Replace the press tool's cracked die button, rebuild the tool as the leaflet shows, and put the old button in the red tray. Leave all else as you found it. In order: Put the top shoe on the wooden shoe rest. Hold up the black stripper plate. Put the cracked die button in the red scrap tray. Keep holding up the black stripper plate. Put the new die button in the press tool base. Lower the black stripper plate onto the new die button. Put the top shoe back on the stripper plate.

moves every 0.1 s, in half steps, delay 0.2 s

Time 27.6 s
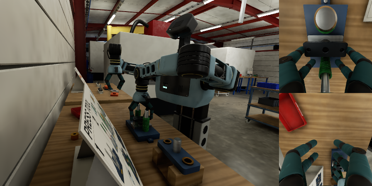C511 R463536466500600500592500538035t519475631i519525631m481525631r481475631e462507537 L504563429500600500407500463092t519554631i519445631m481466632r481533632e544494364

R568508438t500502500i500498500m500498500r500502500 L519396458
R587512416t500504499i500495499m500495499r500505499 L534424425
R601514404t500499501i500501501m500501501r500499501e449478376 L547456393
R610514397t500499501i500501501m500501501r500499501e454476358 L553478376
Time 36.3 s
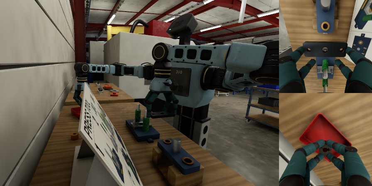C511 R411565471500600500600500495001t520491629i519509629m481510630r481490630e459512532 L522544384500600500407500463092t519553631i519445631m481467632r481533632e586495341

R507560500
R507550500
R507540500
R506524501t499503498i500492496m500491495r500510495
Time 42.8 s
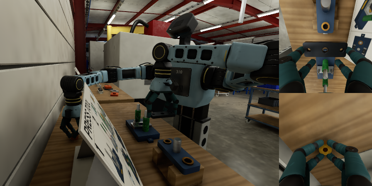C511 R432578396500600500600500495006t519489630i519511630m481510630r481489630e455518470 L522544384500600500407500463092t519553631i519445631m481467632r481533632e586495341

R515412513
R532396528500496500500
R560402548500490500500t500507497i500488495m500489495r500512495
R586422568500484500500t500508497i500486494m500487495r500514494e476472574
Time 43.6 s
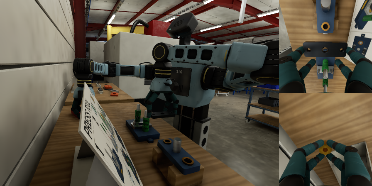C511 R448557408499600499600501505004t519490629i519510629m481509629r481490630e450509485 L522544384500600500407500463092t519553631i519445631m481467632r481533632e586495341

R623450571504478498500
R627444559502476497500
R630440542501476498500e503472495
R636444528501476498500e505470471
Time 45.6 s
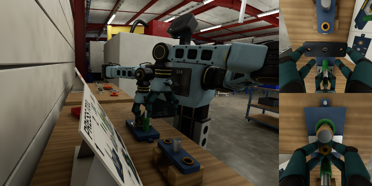C511 R506567424500600500593500538003t519490629i519510629m481509629r481490630e452513478 L522544384500600500407500463092t519553631i519445631m481467632r481533632e586495341

R502504501
R503508502i501486493m501486493r501516491
R503510502500502500500i501486493m501486493r501516492
R503512502i501486493m501486493r501516492
R501512503i501486493m501486493r501516492
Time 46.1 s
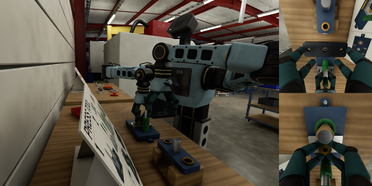C511 R506568424500600500593500538003t519490629i519510629m481509629r481490629e452513478 L522544384500600500407500463092t519553631i519445631m481467632r481533632e586495341

R501514503i501486493m501486493r501516492
R501514503i501486493m501486493r501516492
R501514503i501486493m501486493r501516492
Ri502486493m502486493r501516492
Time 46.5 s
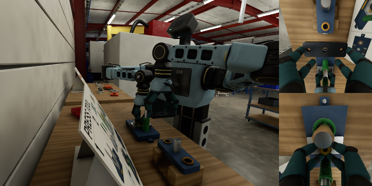C511 R506570424500600500593500537003t519490629i519510629m481509629r481490629e452515478 L522544384500600500407500463092t519553631i519445631m481467632r481533632e586495341

Ri502486493m502486493r502516492
Ri502486493m502486493r502516492
Ri502486493m502486493r502516492
Ri502486493m502486493r502516492
Rt498507497i502486493m502486493r502516492
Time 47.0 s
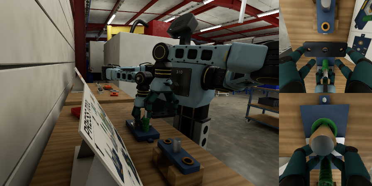C511 R506571424500600500593500537005t519489629i519511630m481510630r481489629e452515478 L523544384500600500407500463092t519553631i519445631m481467632r481533632e586495341

Rt499505498i501489495m501489495r501512494
Rt500502499i500496498m500496498r500504498
Rt500499500i500501500m500501500r500499500
Rt500497500i500503500m500503500r500497500
R501502503t500495500i500505500m500505500r500495500
Rt500492501i500508501m500508501r500493501
Rt499492501i500509501m500509501r500492501
Ri500509502m500509502r500493502
R502498501t499496501i500507501m500508501r500494501
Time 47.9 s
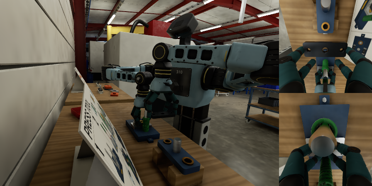C511 R506571424500600500593500537021t519481630i519518630m481518630r481482630e452515478 L522544384500600500407500463092t519553631i519445631m481467632r481533632e586495341

R502484501i500503501m500503501r500497501
R502464501t500501500i500498500m500498500r500502500
R502432501t500498500i500501500m500501500r500499500e500462500 Le497500501
R501406503t500490500i500509500m500509500r500491500
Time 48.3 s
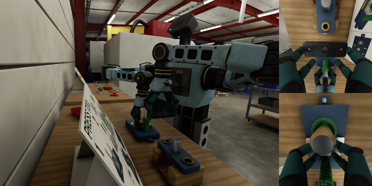C511 R506569424500600500593500537027t518478631i519522631m481521631r481479631e452514478 L522544384500600500407500463092t519553631i519445631m481467632r481533632e586495341

R501382503t500485500i500515500m500516500r500484500
R498372508i500514500m500514500r500486500 L500496507
R480386535r500491500 L491496527
R459412564 L479496553e451482513
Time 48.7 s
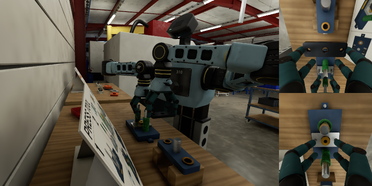C511 R506551425500600500593500537053t518465631i519534631m481534631r481466631e452506478 L522544384500600500407500463092t519553631i519445631m481467632r481533632e585495341

R439444594 L465496588e418474527
R426468612 L453496618
R421484621 L446496635
R419490624 L443496643
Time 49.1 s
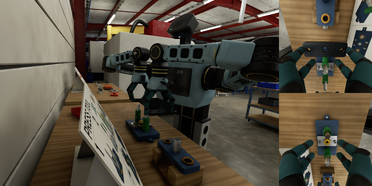C511 R497541438500600499593500537057t518464631i519537631m481537631r481464631e450503493 L517544397500600500407500463092t519553631i519445631m481467632r481533632e575492344

R420492623e535516679 L445496644
R423492615e551512668 L447502640
R445494584 L455530622
R469496549 L466558596
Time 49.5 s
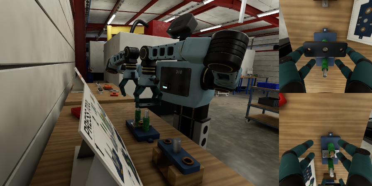C511 R485540454500600499593500537057t518464631i519537631m481537631r481463631e454506521 L509543416501600499407500463092t519553631i519445631m481467632r481533632e555488356

L481558558
L491538527
R503498499503500499500
hold
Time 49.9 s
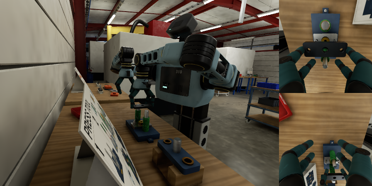C511 R481540460500600500593500537057t518464631i519537631m481537631r481463631e457506529 L504552429501600500407500463092t519553631i519445631m481467632r481533632e545490365

hold
hold
R503500499
hold
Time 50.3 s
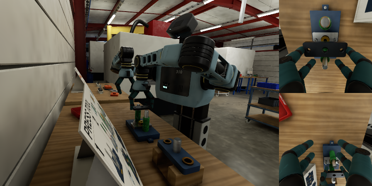C511 R481540461501600500593499537057t518464631i519537631m481537631r481463631e457506529 L504552429500600500407500463092t519553631i519445631m481467632r481533632e545491365

R505500496 L504498498
R505500496 L505498496
hold
hold
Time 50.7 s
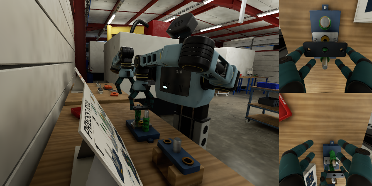C511 R481540460501600500593499537057t518464631i519537631m481537631r481463631e457506529 L504552429500600500407500463092t519553631i519445631m481467632r481533632e545491365

hold
hold
L503516499
L504534500498498499500
L504550500
